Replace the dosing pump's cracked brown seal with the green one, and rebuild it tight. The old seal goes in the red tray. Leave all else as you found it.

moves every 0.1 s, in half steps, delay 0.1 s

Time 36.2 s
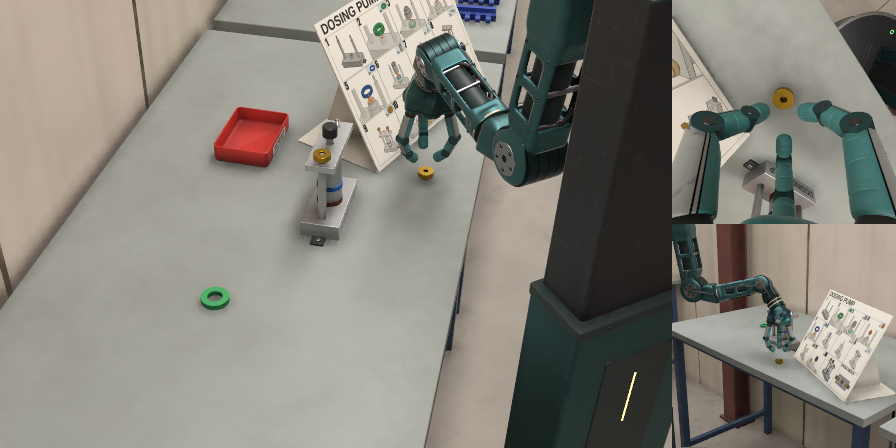C538 R545748631500600500508500400034t500474652i522513652m478513653e576699555

R436432445500470500500
R433436442497470501500
R432438443497468501500
R432440443497468501500
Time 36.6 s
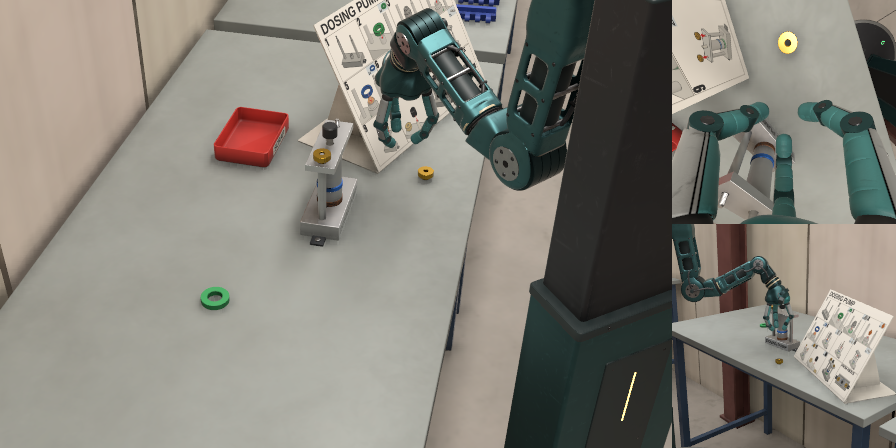C538 R532733620500600501528501404035t500473652i522513652m478513653e575699554

R432440443498468499500
R432440443498468499500
R432442443499470502500
R432448443499470502500
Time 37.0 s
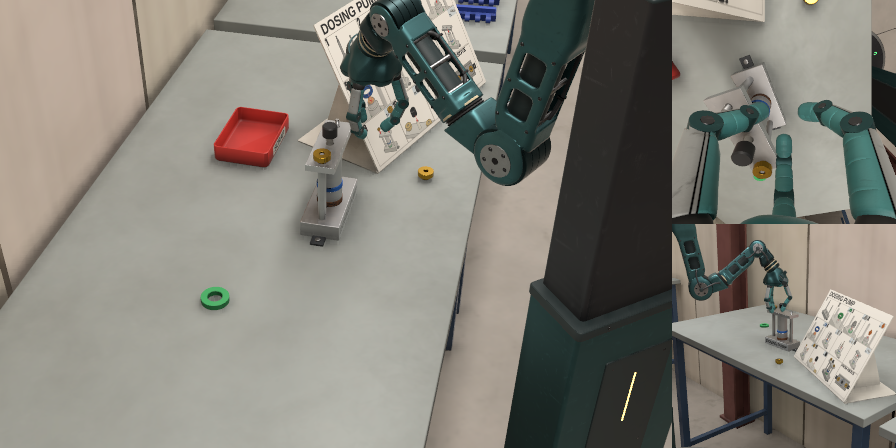C538 R518720607501600501551500414035t500473652i522513652m478513653e569698556

R434458444497470501500
R441478449497472501500
R451498459498476499500
R469520474500486500500
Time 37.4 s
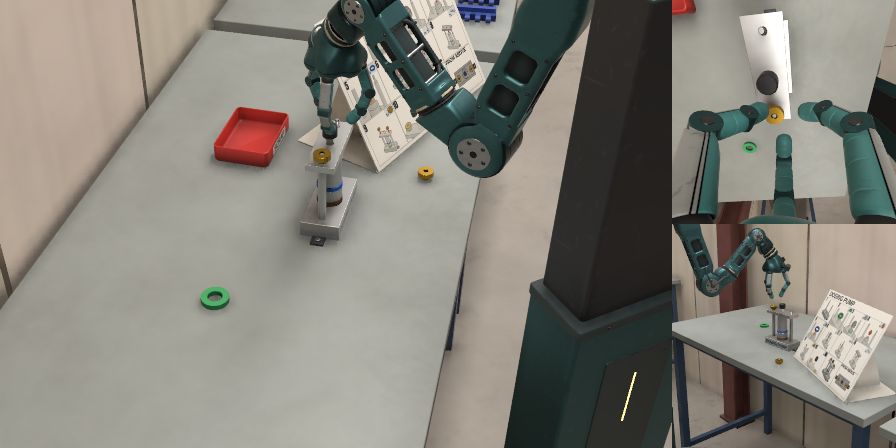C538 R504711595500600500568500427035t500473652i522513652m478513653e560696558

R488540489499494502500
R499552497
R500552500
R500542500
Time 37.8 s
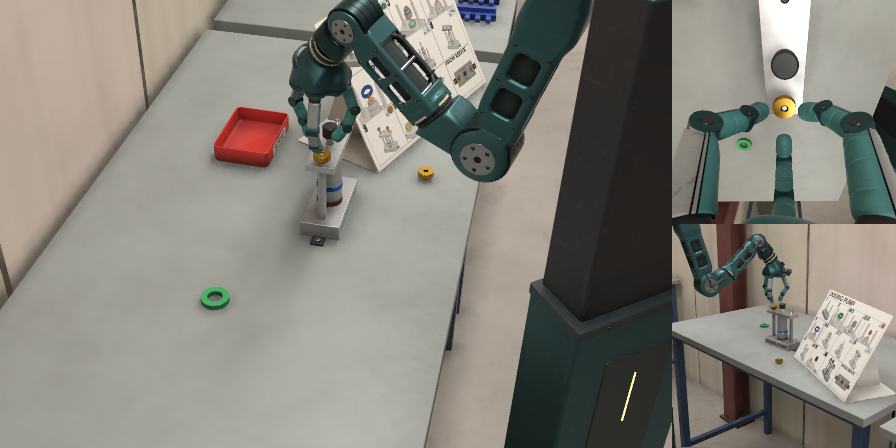C538 R500718591501600500573500432035t500473652i522513652m478513653e562697556

R500528500
R500514500
R500504500
hold
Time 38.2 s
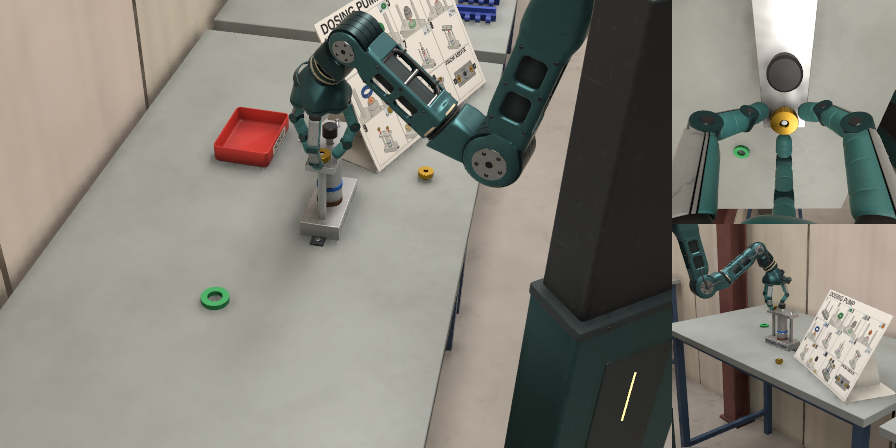C538 R500725591500600500573500432035t500473652i522513652m478513653e565698554

hold
Rt500501500i498499500m503498499
Rt500506498i492496497m509495496
R490500498t500502500i497498499m503498499
R470498491i501501500m498501500
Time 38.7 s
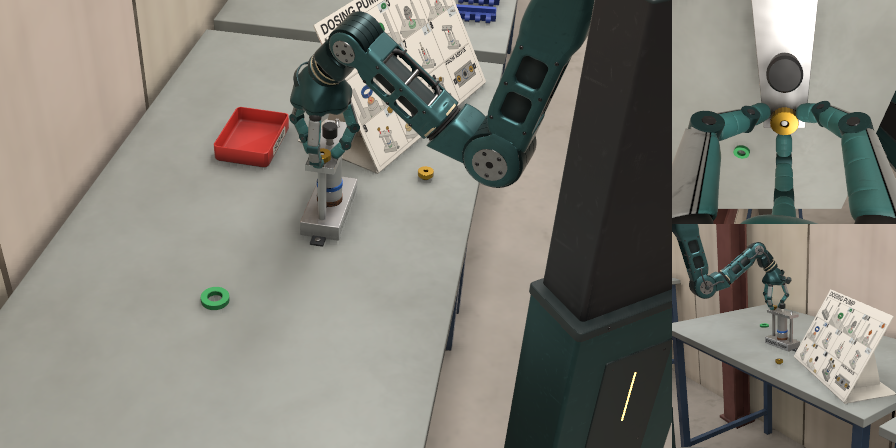C538 R499725591500600500573500432028t500476652i520511652m482511651e565698554

R464496507t500498501m496502501
R478498538m497502501
R509500543i491495498
R555502516i493496498
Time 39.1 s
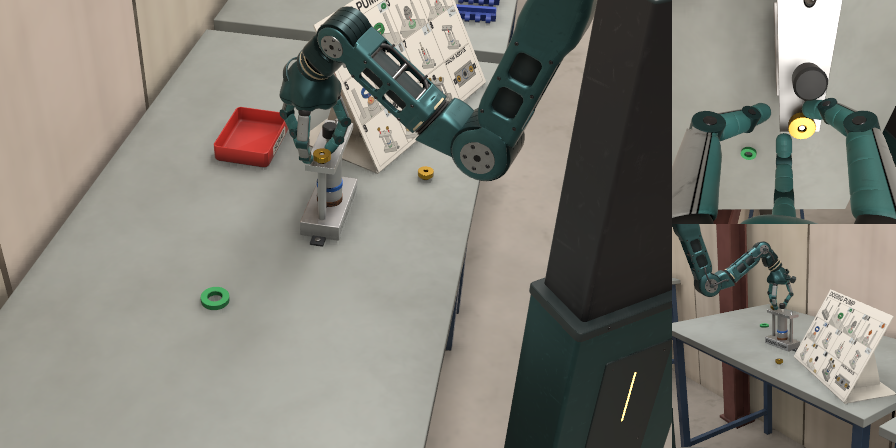C538 R495725596500600500573500432035t500475652i524514653m479512652e561697557

R569500482i498499500
R556502461m508495498
R510498451m511494497
R462500447m504498499
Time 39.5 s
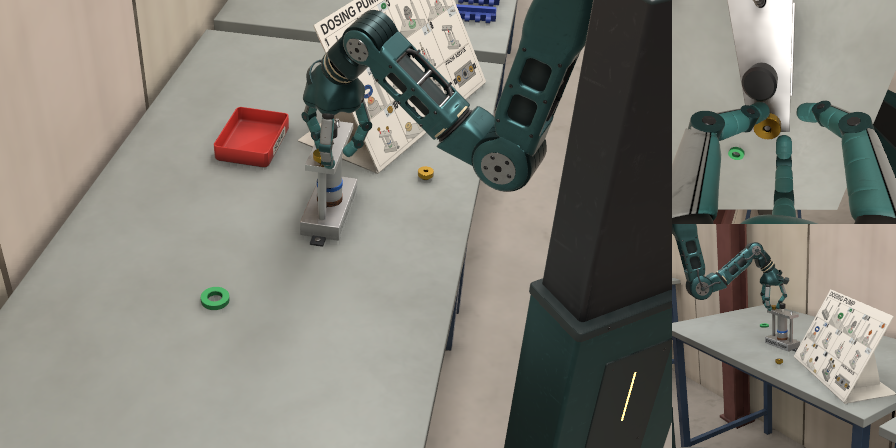C538 R505724592500600501573501432037t500470654i521512653m477513653e569699553

R436504465t500509498m501500500
R442504513t500513497
R470498550t500505499
R496496565t500501499
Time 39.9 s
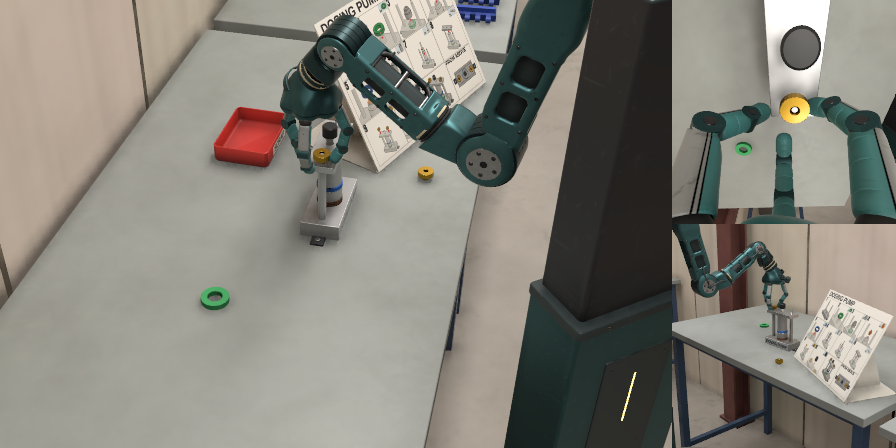C538 R495725590502600500573499431041t500476652i533519656m479512652e563698554

R528500547t500499500i486492496
R564502510t500498500
R567504474i498499499
R534500451i501501500m513493496
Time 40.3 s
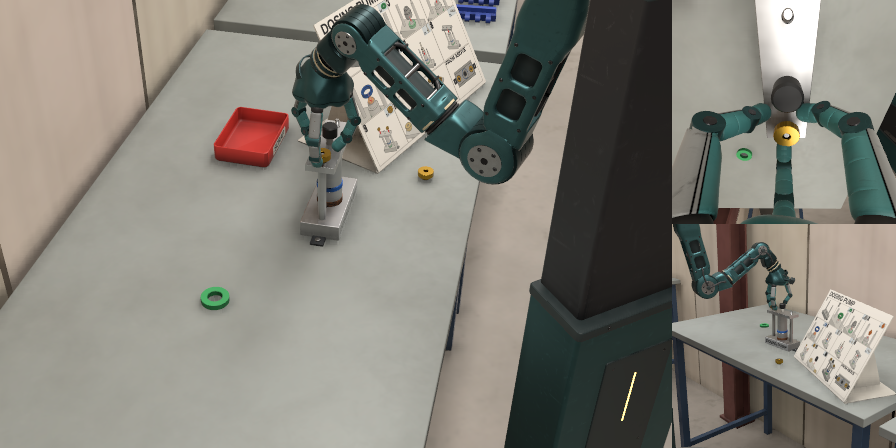C538 R502725595500600499573499432039t500476652i520511652m469518655e565698555

R487496445m509495497
R451500451t500504499m502499499
R441504483t500513497
R450502536t500512497m499501501
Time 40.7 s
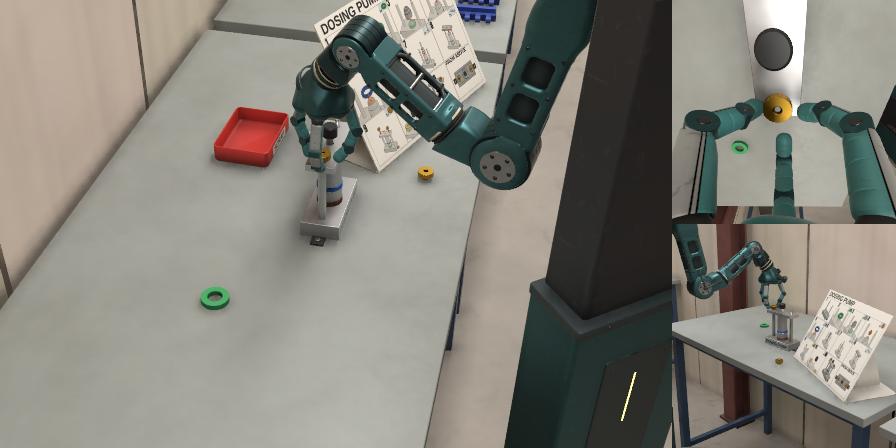C538 R499725587500600500573500432034t500471653i521512652m480512652e566698553

R478498563t500503500
R511496558t500499500i488493497
R544500531i487493497
R568502496t500498500i496497499
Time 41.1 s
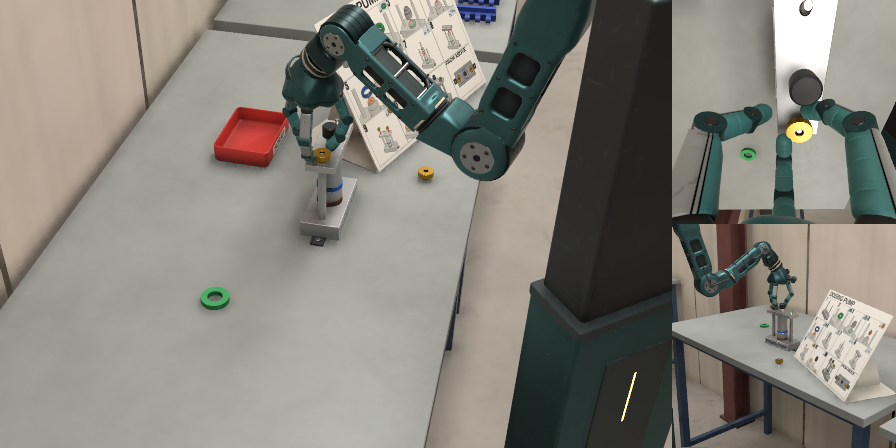C538 R497724596499600500573500432036t500476652i523513652m475515654e561697557

R560504463i499500500m508495497
R513498443m513492496
R469498447m506497498
R445502464t500509498i501501500m501499500
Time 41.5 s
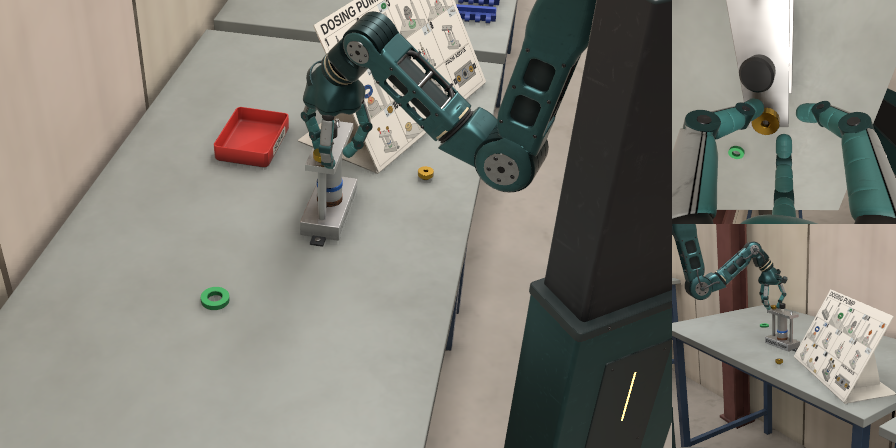C538 R504724590499600501573501431039t500464655i520512652m479512652e569699552

R447504500t500514497
R459500549
R489496568t500501500
R528498551t500498500i486492497
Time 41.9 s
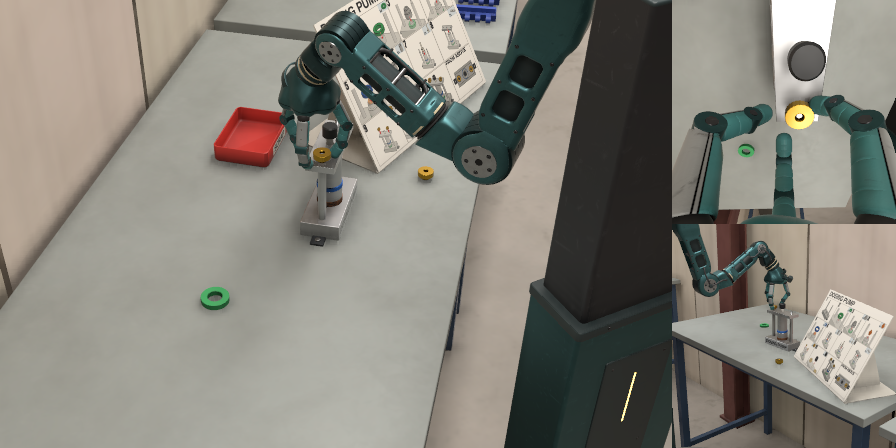C538 R495724592501600500573500431038t500478652i532518655m479512652e561697555

R555502516i491495498
R567504484i497499499
R547502457i501500500m511493497
R493498439m512493497
